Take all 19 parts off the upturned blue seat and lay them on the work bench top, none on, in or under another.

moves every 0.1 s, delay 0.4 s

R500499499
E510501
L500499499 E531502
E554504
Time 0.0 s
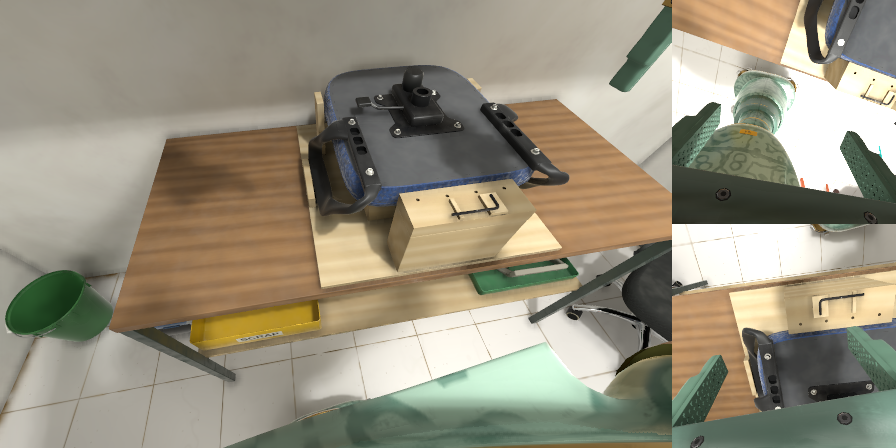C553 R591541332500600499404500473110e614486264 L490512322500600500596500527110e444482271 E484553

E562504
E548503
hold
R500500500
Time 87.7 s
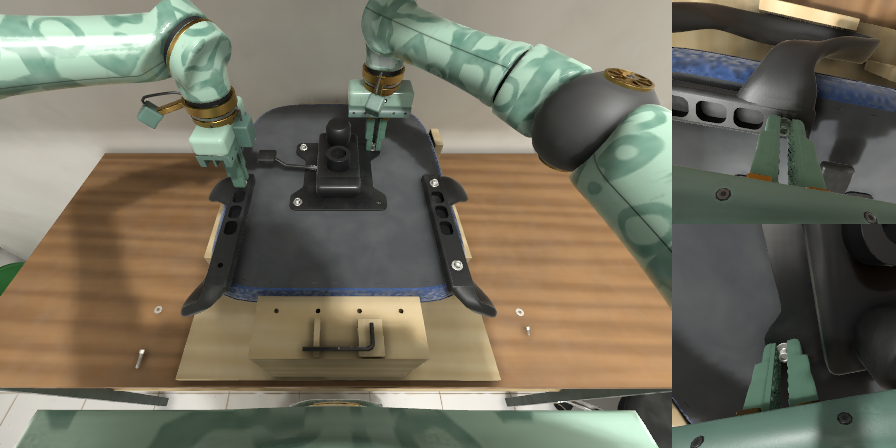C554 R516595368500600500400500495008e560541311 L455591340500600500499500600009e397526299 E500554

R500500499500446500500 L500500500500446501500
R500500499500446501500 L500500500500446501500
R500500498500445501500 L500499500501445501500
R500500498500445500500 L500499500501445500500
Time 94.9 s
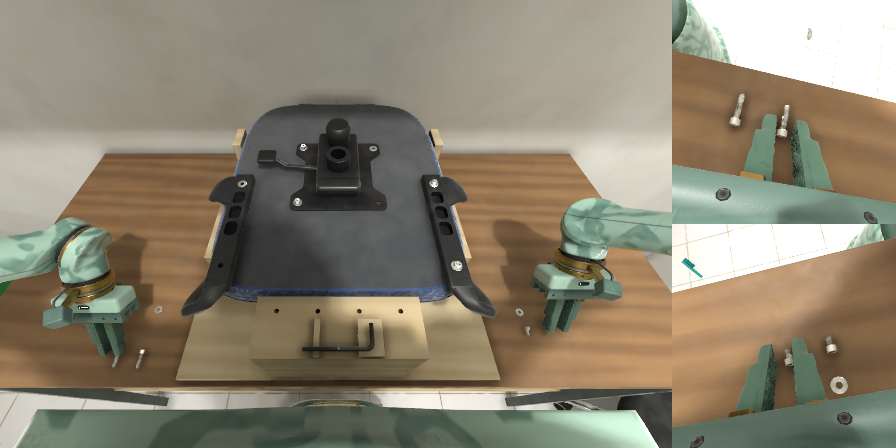C554 R604640289500583444400499498016e627548270 L393641278500583444400501501016e366551260 E500554

R480450521507483509500e499481503 L515455511507518490500
R478454528507483508500 L516456513507519491500
R477458534506484508500 L518458516507518492503
R475462538506484507500 L520461521507517492500
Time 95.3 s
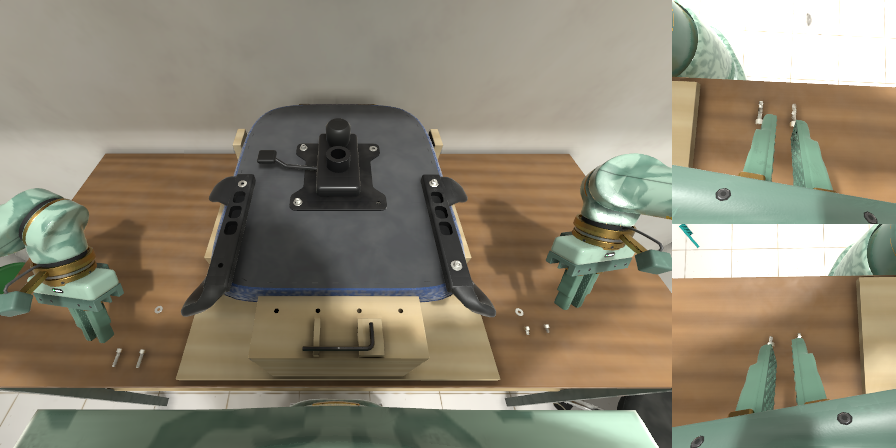C554 R598618295500588452403488477016e630540264 L397624281500587451403511520016e363545254 E500554

R474464541506484506503 L522464525506518493500
R472466541506484506500 L524466527506518493500
R469471539507484506500 L525467528506517494500
R463481537507484505500 L525469529506517495500e512486529
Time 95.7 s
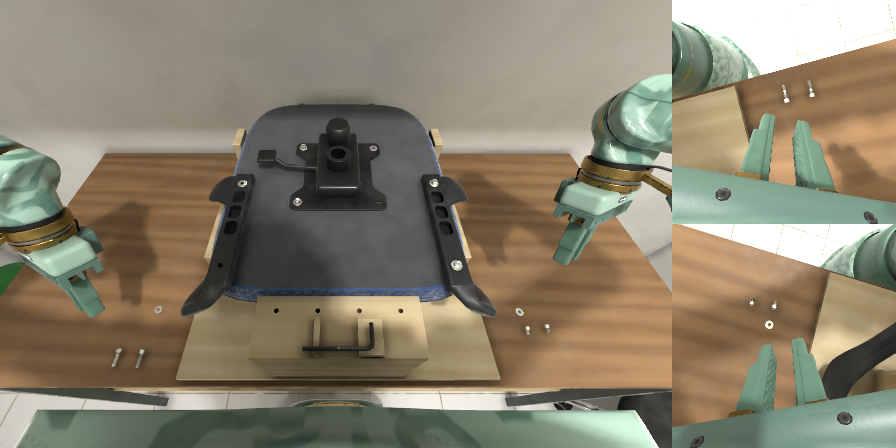C554 R589598307500592462414480453016e629532268 L405605288500593462414519547019e362540252 E500554

R457490536507484505500 L527473530507517495500
R453496535507484505500 L529481532507517495500
R451499534507484504500 L531489533507517495500
R451501534507483503500 L533495534507517496500
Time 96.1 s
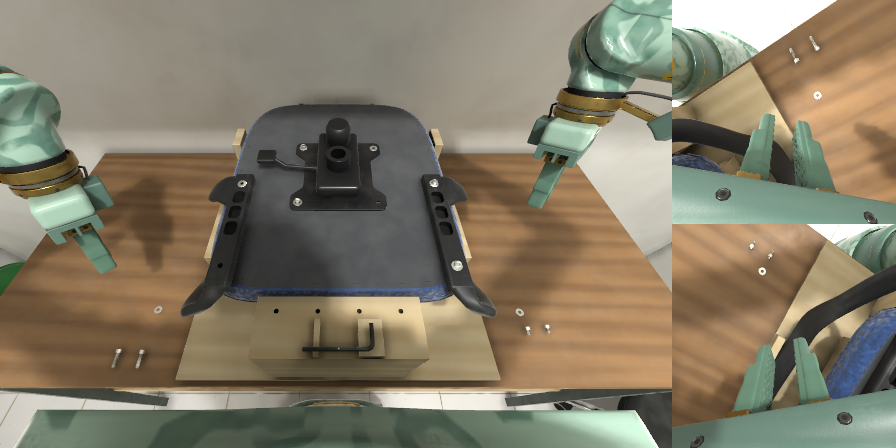C554 R576585325500596471431479431019e620526281 L415590300499596472432520570019e365536262 E500554

R450501534508483503500 L535499535507517497503
R450501533508484503500 L535501535507517497500
R451502533507484503500 L535502534507517498500
R454505531507484502500 L532505530507516498500
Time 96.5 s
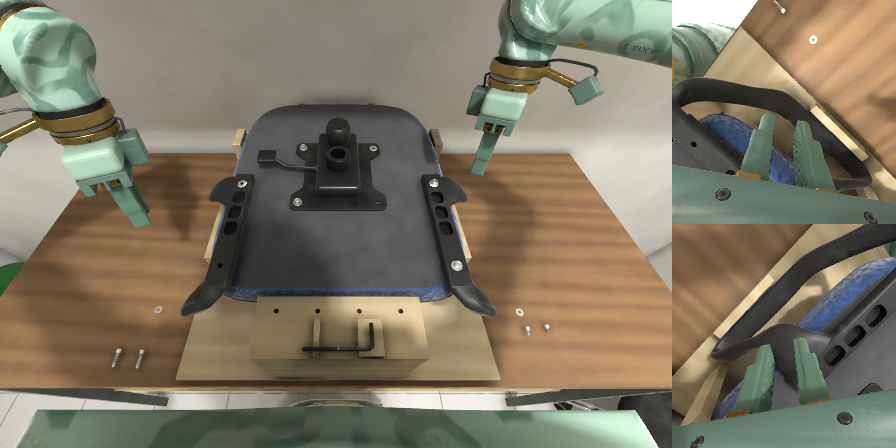C554 R555583340500598480452482414019e605525295 L428583315500598482454516587019e372531275 E500554

R459508529507485501503 L529508526506514498500
R468514525506487501500 L524511520505512499500
R476519521506489500500 L519513515505510499500
R482521517505491500500 L514514510504507499500
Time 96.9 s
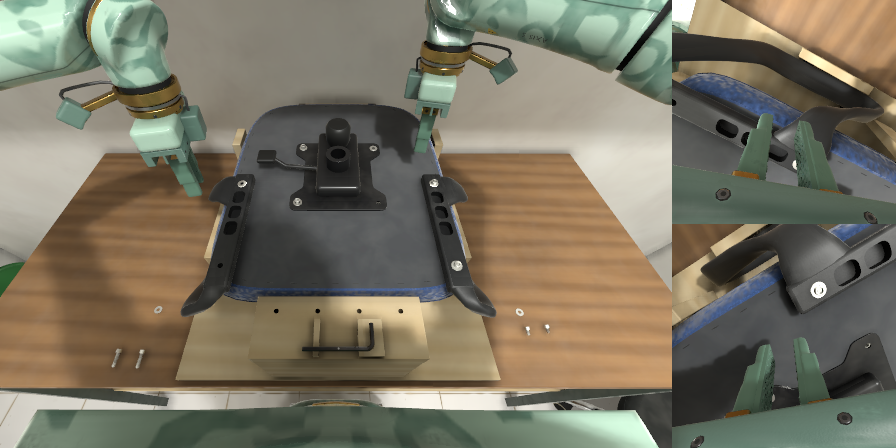C554 R533583355500599489476490404019e585529306 L444583330499600491479508598022e385530290 E500554

R487520512504494500500 L509512506502505500500
R492517507503496500500 L505510503
R498513504 L502508500
R500509501 L500506499501500500500
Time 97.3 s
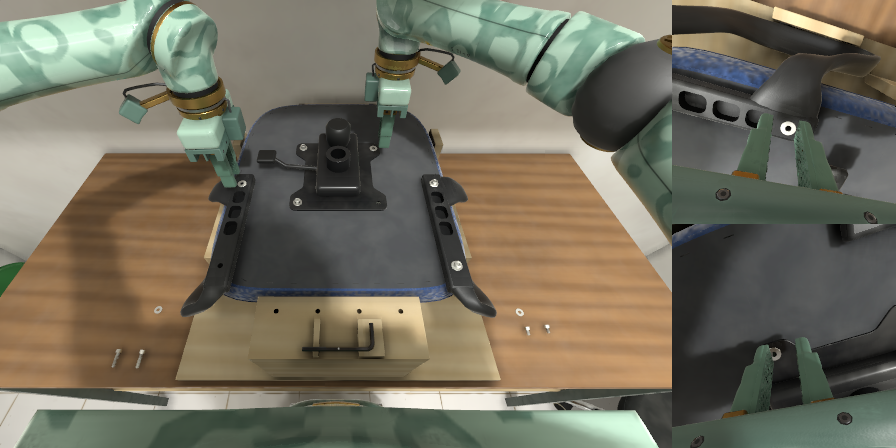C554 R519589365500600497495497400022e566534310 L453588338500600498497502600022e394531297 E500554

R500506500 L500503499
L500503500
L500503500
hold
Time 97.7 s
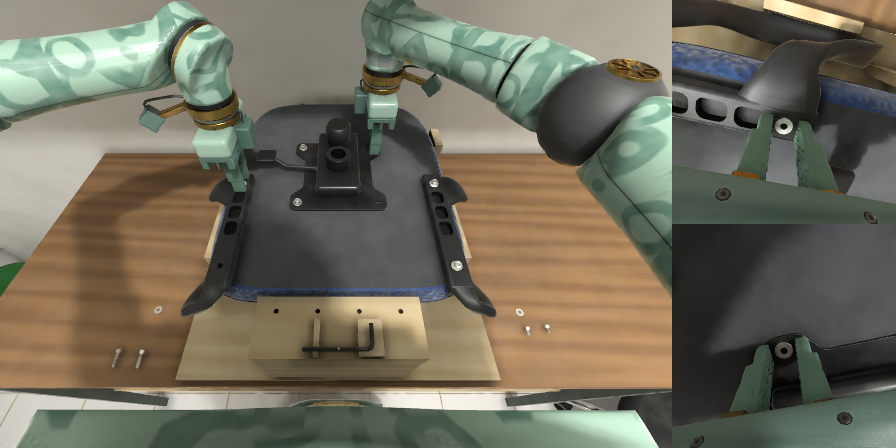C554 R516596368500600500500500400022e560539311 L455593340500600499500501600022e396534299 E500554

hold
R500504500500500500478 L500503500500500500478
R500503500 L500502500
hold
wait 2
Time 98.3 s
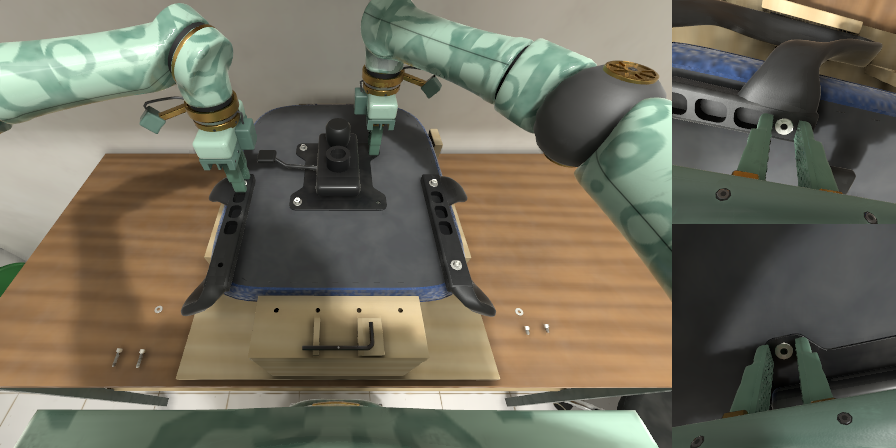C554 R516596369500600500500500400022e560540311 L455593340500600500500500600022e396534299 E500554

hold
R501500500 L499500500
R501495499 L499497500
R504487497 L498491499500499500500
R509479492 L496486496500498500500
R520476485 L489484492500496500500
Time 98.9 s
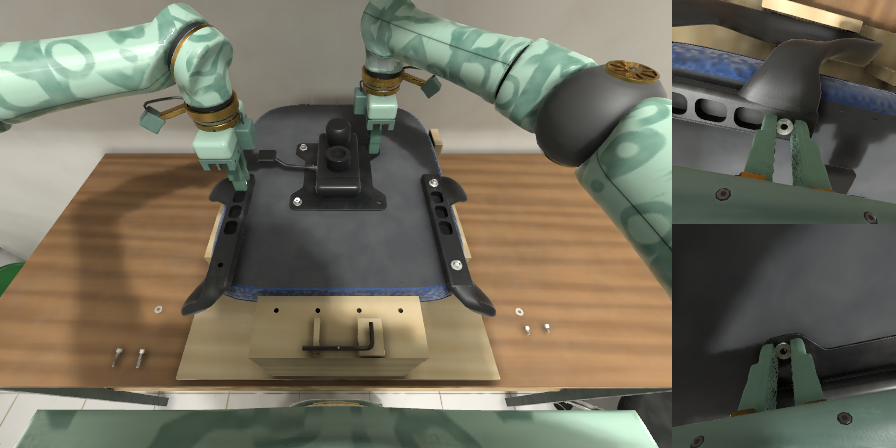C554 R516596369500600500501500400014e560540311 L456593340500600500501500600015e396534299 E500554

R530478478e545483493 L480484489499494500500
R539485473 L471487485499491500500
R546491470 L465491479500489500500
R550496469 L461495475500488500500
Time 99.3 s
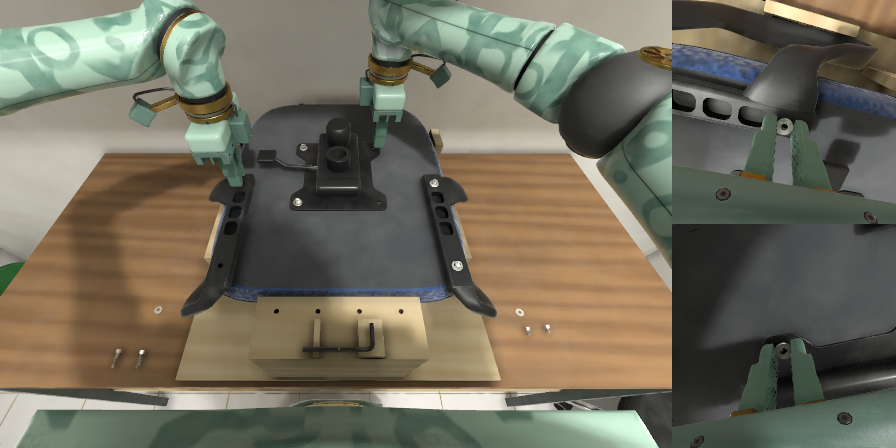C554 R519590366500600501500501400014e564537311 L454589339500600500498500600015e395532298 E500554

R551499468 L460498474500488501500
R550500468 L461501474499488501500
R551500469 L462504474499487500500
R551500469 L464510475500487500500
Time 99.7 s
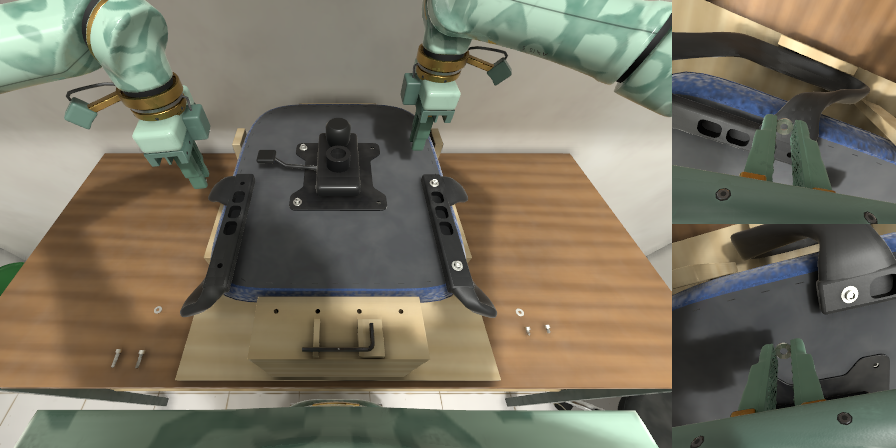C554 R537584355500600501500501400014e587531305 L440583331500600500484500599015e384530289 E500554

R550501469 L467517476500488501500
R547506468 L471525478499488501500
R544513467 L473531480499487500500
R538522465 L475535480500487500500
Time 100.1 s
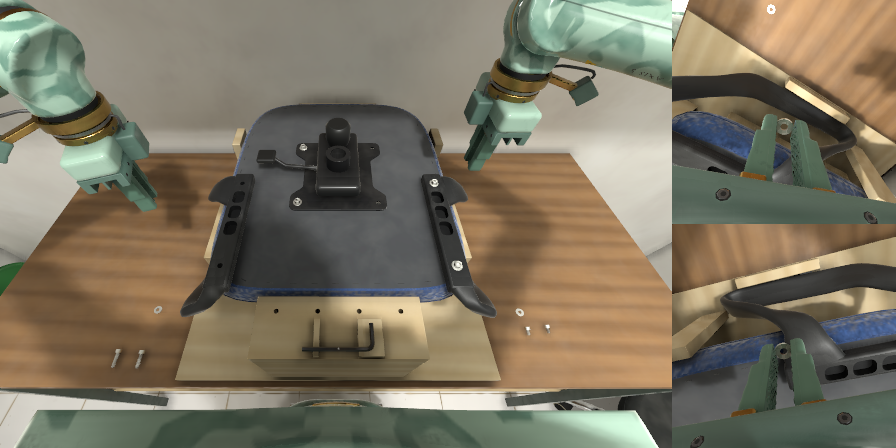C554 R559584341500600501500501400014e609531292 L423585320501600500465500594015e371532273 E500554

R532530464 L476536481500488501500
R529535463 L478537483500488501500
R527537464 L480539486500488500500
R525539467 L483541490501488500500
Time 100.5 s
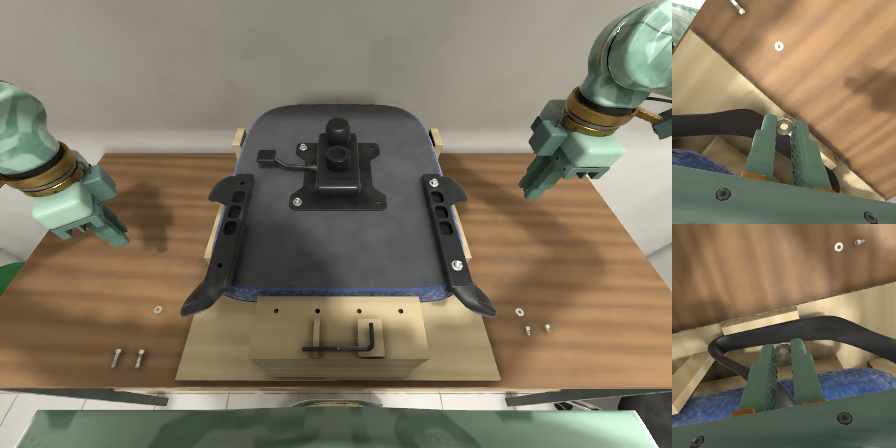C554 R579587328500600501500501400014e625534274 L411597311500600500448501585015e364536258 E500554

R523542471 L485542493501488500500
R520547477 L486544495500487500500
R517551483 L488544495500488500500
R516553487500500499500 L489542496501489501500
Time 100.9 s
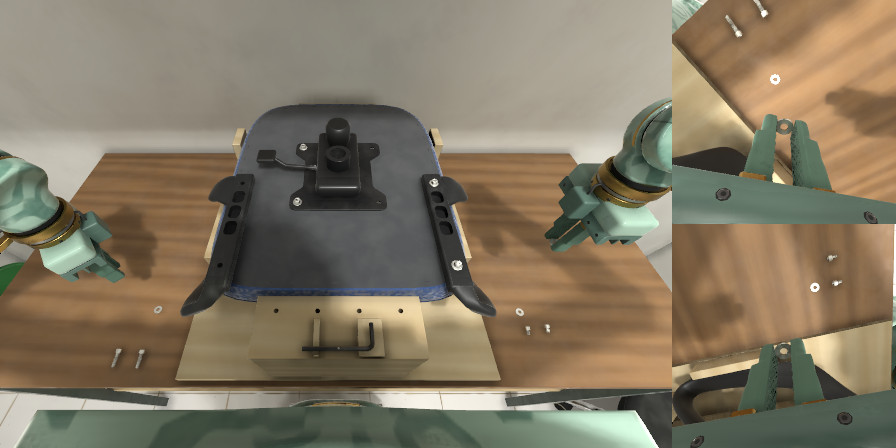C554 R591603312500600500500500400014e633539255 L401614304500600499433500574015e361540248 E500554

R516552489 L490537496501490501500
R513545491 L493528497500493500500
R510537492 L495521498500495500500
R506524496 L497513499e501500505
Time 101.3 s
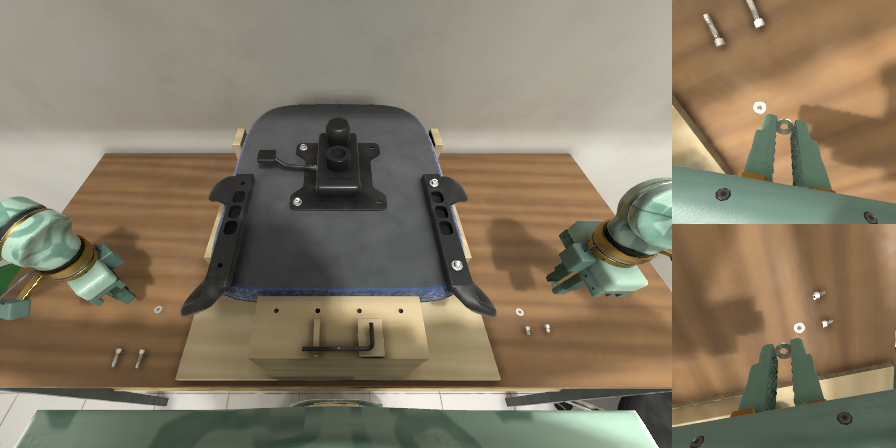C554 R600625303499600500500500400014e636542246 L395634301500600499420500560015e361543248 E500554

R502514498 L499507499
R501507499 L500503500
R500503500 L500502499
hold
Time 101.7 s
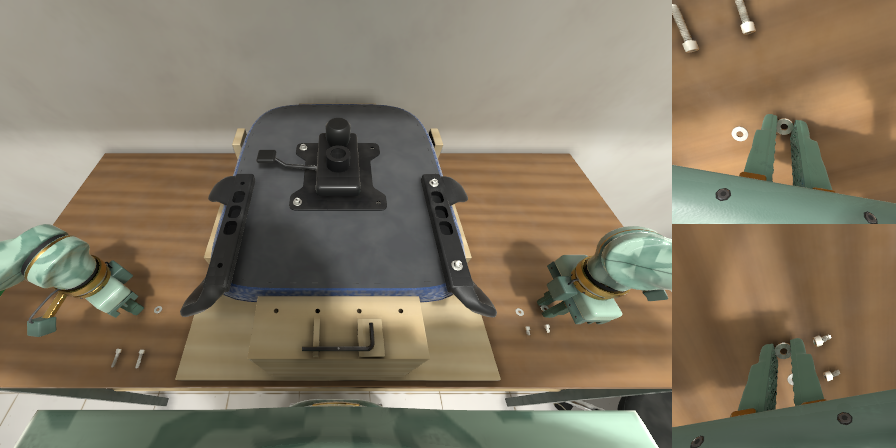C554 R604644299500600500500500400014e635546248 L392645300500600499414500552015e362547250 E500554

hold
R500501500500500500510 L500500500500500500510
R500500500500500500509 L501498500500500500508
R500494500500501500500 L501490501500502500500
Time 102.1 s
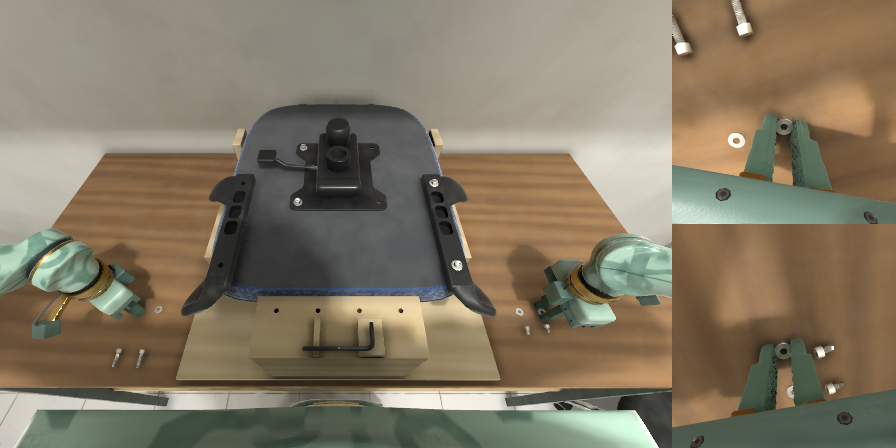C554 R605647299500600500500500400014e635548249 L392647300500600500414500552015e363547252 E500554

R499486500500503500500 L502480501500506500500
R496474500500509500500 L507465501500516500500
R493464500500517500500 L511451503500527500500
R489457500500525500500 L515444505500536500500
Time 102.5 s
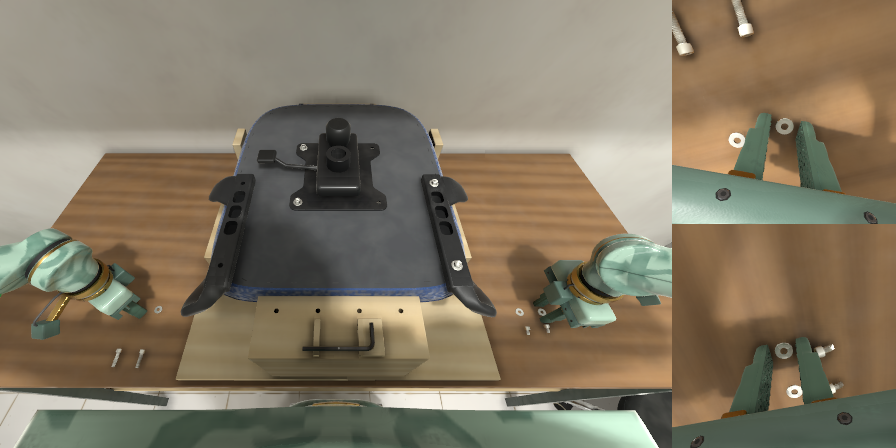C554 R605646299499600500500500400023e634547249 L393646300500600500415500552023e363547252 E500554

R486454500500531500500 L518443506499542500500
R485452500499534500500 L520443508499544500500
R484452500499536500500 L524445511499543499500
R481454500500535500500 L528448515499542499500
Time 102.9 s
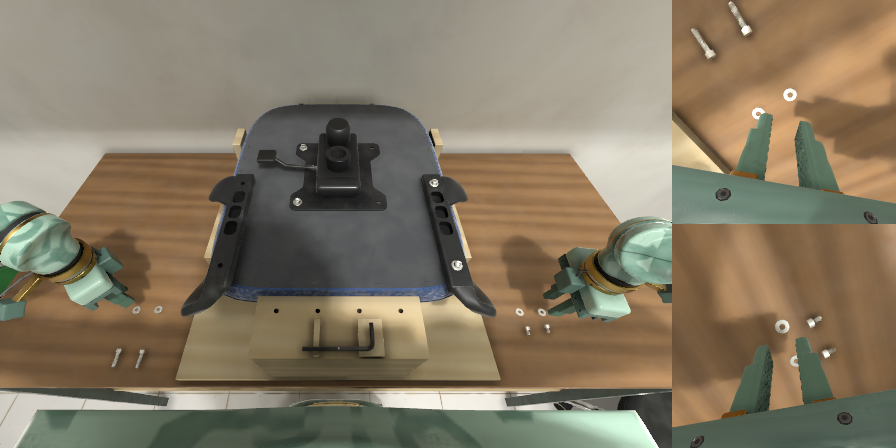C554 R603633299500600500481500402023e636544245 L396629301499600500434499575023e361543247 E500554

R477456500500533501500 L532451518499540500500
R474457500499532501500 L535455520499539500500e513485541
R471457500499532501500 L539460520499539500500
R469461499499531500500e497494524 L545472519500538500500
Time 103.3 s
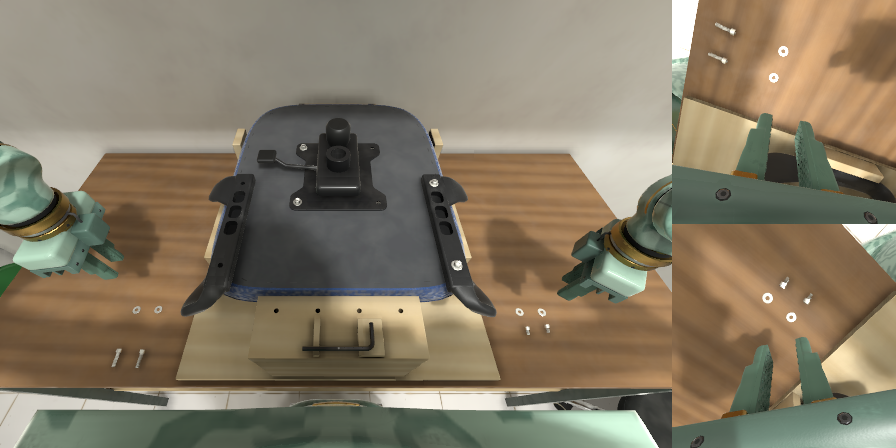C554 R596612299500600500435500424023e636540241 L406604306500600500493500600023e361539248 E500554

R466465499499530500500e495490529 L552484518500538499500
R461474499500530500500 L556494517500538499500
R457484499500530501500 L558499516500538500500
R453492499500530501500 L560500517500538500500
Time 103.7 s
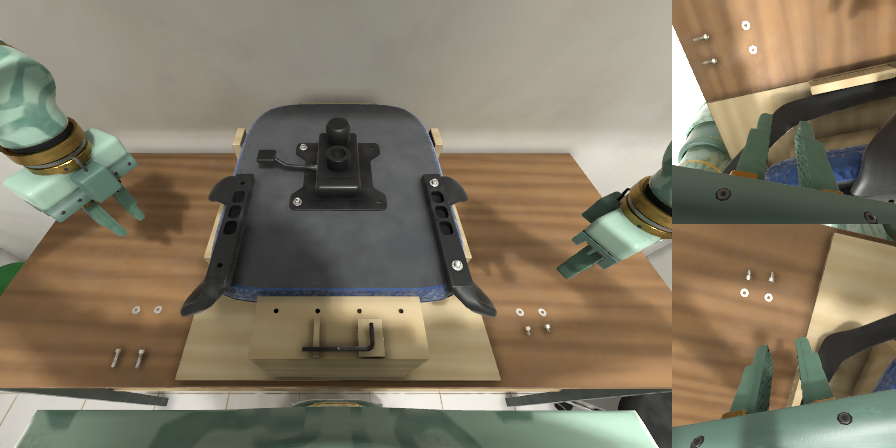C554 R585594298500600500407500464023e636538245 L422586314499600500551501586023e366533264 E500554

R451498499499530501500 L560500516500538499500
R454502499499528501500 L557503515500537499500
R458505499500525500500 L553506515500535499500
R466509498500521501500 L545512513500531498500
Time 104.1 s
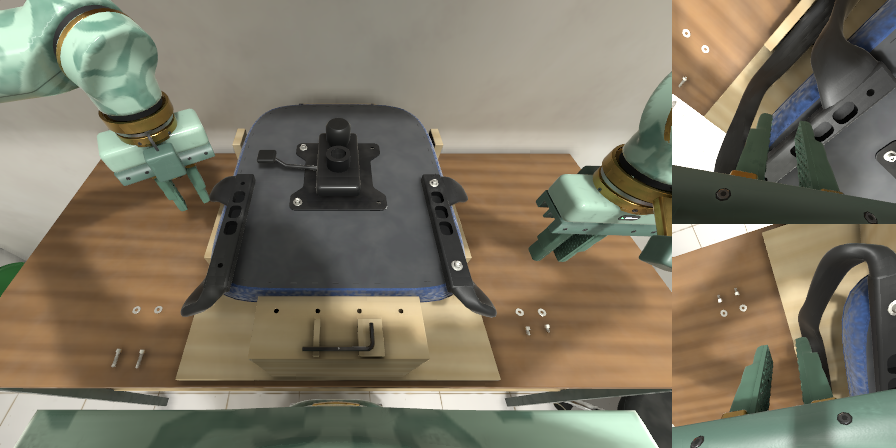C554 R568584298500600501400500509023e632534260 L446583322499600500590501543023e381528285 E500554

R474511499500517501500 L535518510500526498500
R482511499500511501500 L524520508501520499500
R489511499500506501500 L516521506501515499500
R496511500 L509518503501508499500
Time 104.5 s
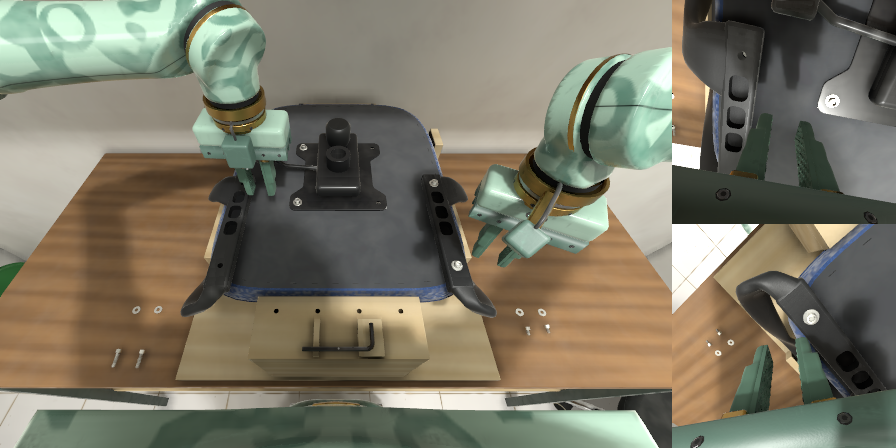C554 R549586297501600500412501548023e621530280 L470585329499600499599501490023e402525301 E500554

R499509500500501500500 L503514501
R500506499 L501509500500500500500
R500505499 L500506500
hold
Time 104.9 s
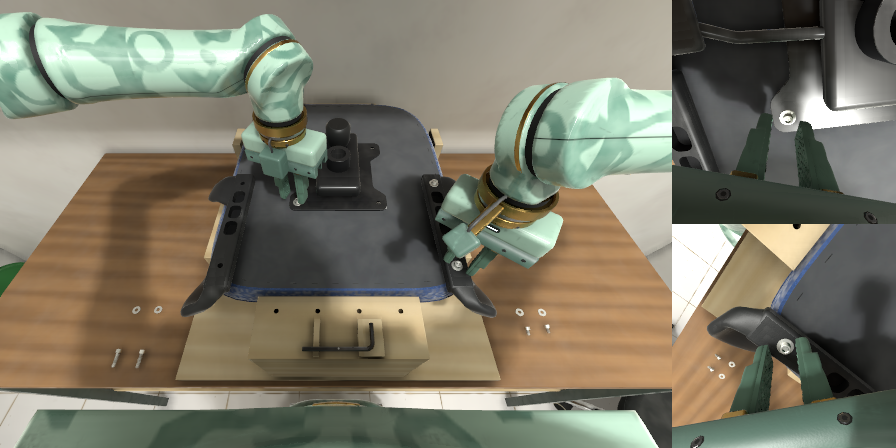C554 R542591297500600499420500560023e614531287 L480594332500600499593500462023e413529306 E500554

L500504500500500500500
hold
hold
R499501499500498500500 L500500500500501500500
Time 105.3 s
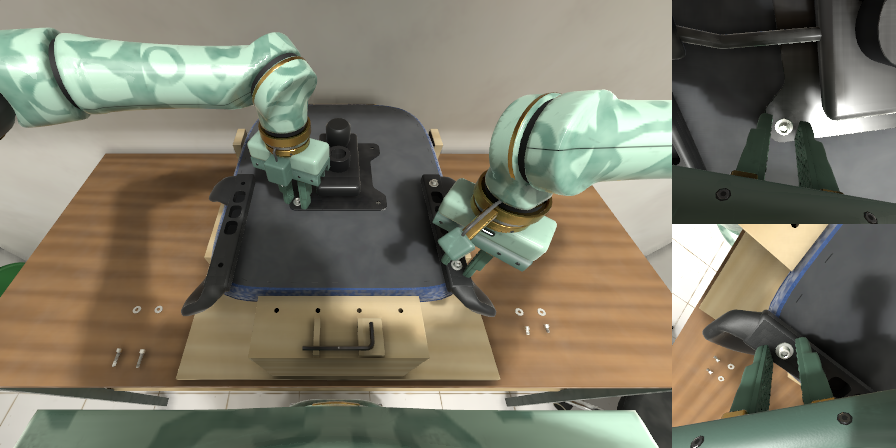C554 R542592298500600500421500561022e614532288 L481597332500600500592500462023e414531307 E500554

R499498499500496500500 L500498500
R500497499500495500500 L499497500500501500500
R500497499500496500477 L499497499500502500477
hold
R500500500500496500500 L500499500500497500500
R500500500500477500500 L500499500500477500500
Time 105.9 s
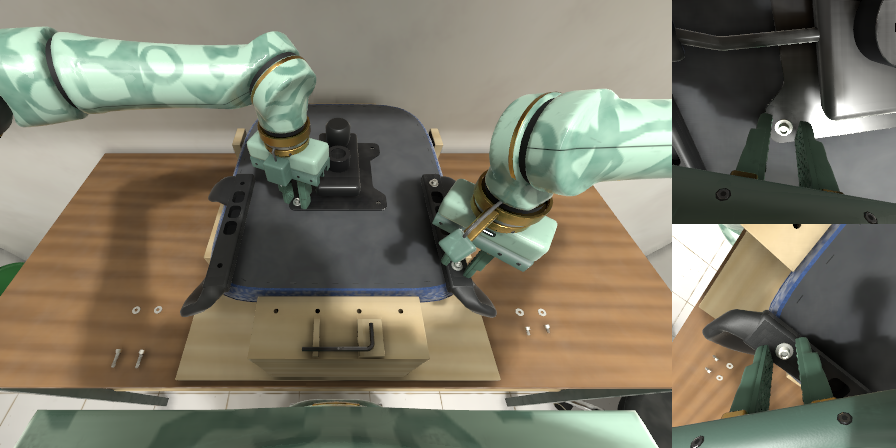C554 R542592297500600500419500559023e614532288 L481596332500600500592500461023e413531307 E500554

R500500500500456500500 L500499500500456501500e498511500
R500500500500447500500 L499499500500447501500
R501500499500446500500 L499499500500446500500
R501500499500445500500e501515499 L499499500500446500500
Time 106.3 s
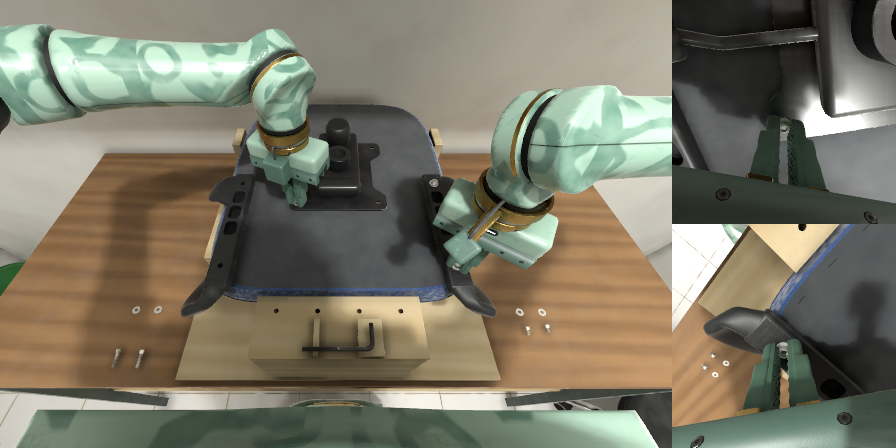C554 R542591297500600500416500554008e614532288 L481596332500600500592500461009e413530307 E500554

R501500499500445500500 L499499500501446500500
R501500499500446500500 L499499500501445500500
R500500499500446500500 L499499500500445501500
R501500499500445500500e498516500 L499499500500445501500e500514499
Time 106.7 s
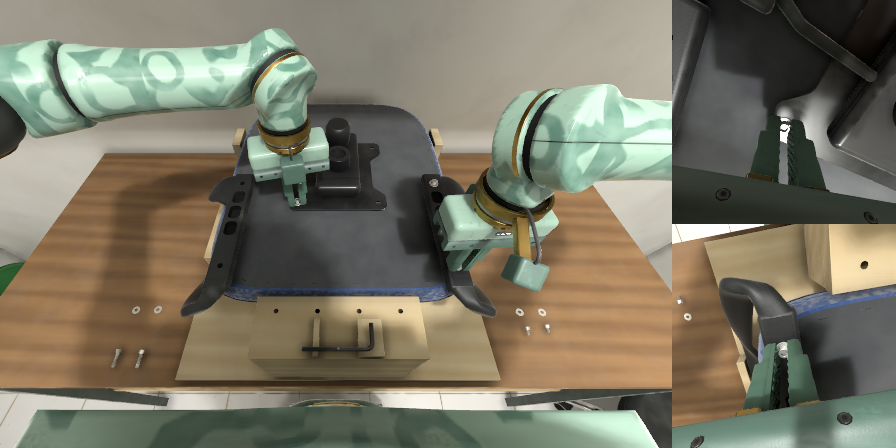C554 R542591297500600500401500483008e614536288 L481596332500600500594500533009e413535307 E500554

R501500499500445500500 L499499500500445500500
R501500499500446500500 L499499500500446500500
R501500499500445500500 L499499500500445501500
R501500499500445500500e497517499 L499499500500445501500
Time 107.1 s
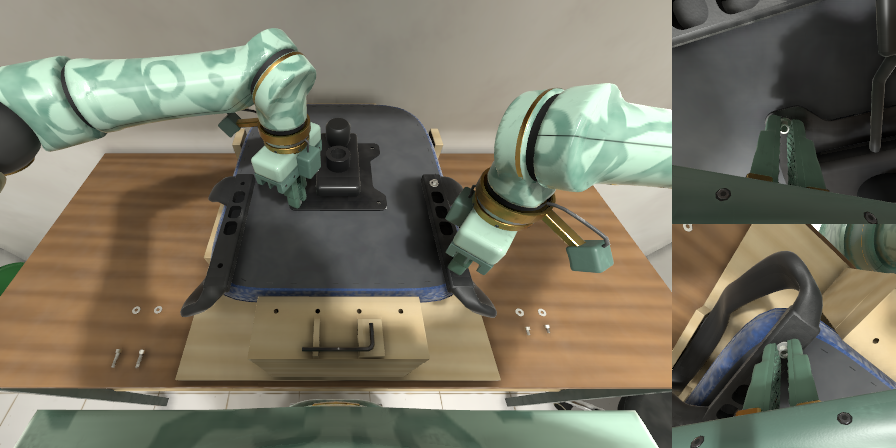C554 R542591297499600500446500416008e614542287 L481596332500600500539500592009e413540307 E500554

R501500499500446500500 L499499499500446501500e502515498
R501500499501446500500 L499499499500446501500
R501500498501445500500 L499499499500445501500e501509499
R501500498500446500500 L499499499500445501500e500502500
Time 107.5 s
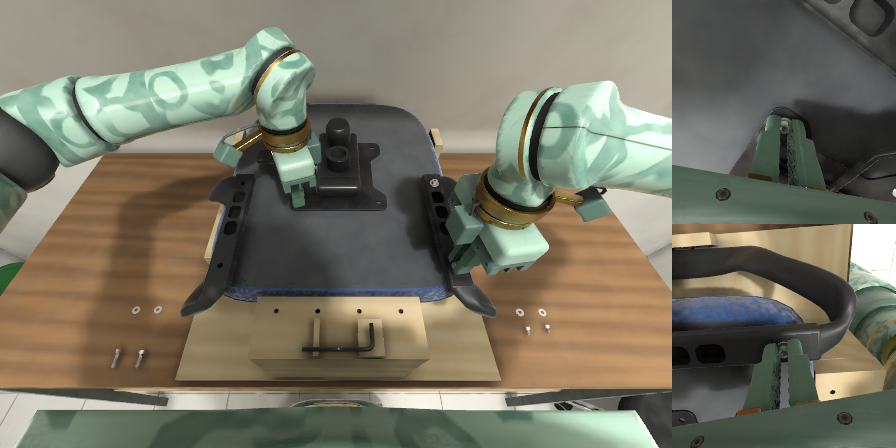C554 R542591297499600499527500404008e613548287 L481596332500600499457501590009e413546306 E500554

R501500498500446500500e499505499 L499499499500446501500e500500500
R501500498500445500500e500500499 L499499499500446501500e500500500
R501500498500446500500e501499500 L499499499500446501500e500498500
R501500498499445500500e501499500 L499499499500445501500e500497501
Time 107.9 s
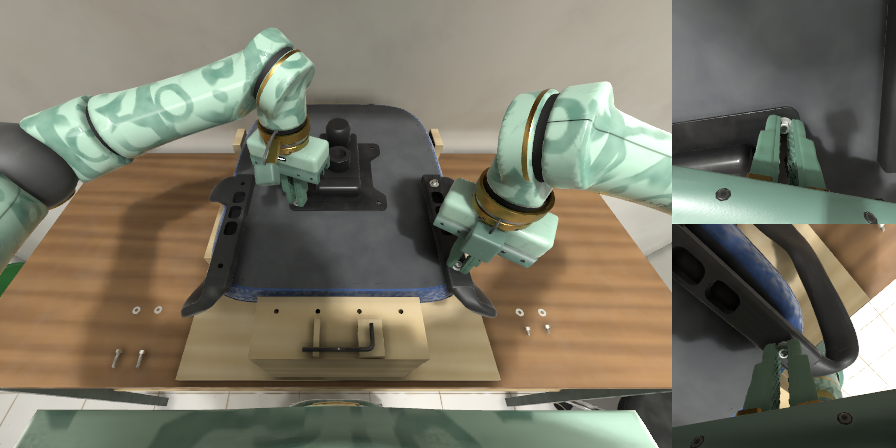C554 R542591297500600500590500456008e611556287 L481596332500600500404500529009e414551306 E500554

R501500498499445500500e500499500 L499499499500445501500e500499500
R501500498500446500500e500500500 L499499499500446501500e501500500
R501500498500446500500e501499500 L499499499500446501500e501498501
R501500498499446500500e500500500 L500499499500446501500e501497501
